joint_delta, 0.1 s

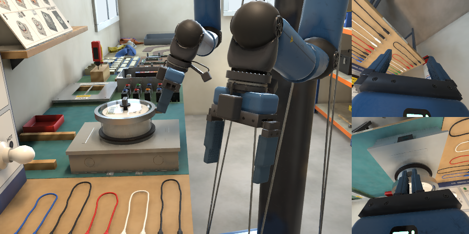R joints -36 -17 123 -22 -100 71, 340 -129 156, 29 -24 -93, 64 77 0, 13. L joints 11 10 106 0 -101 -11, 526 305 203, 24 5 -97, -1 100 5, 94. Torso joints 845. Base. Camera 918 635 475, -60 -72 -35, -76 64 -3

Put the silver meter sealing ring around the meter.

R498493456502551522487 B500500500
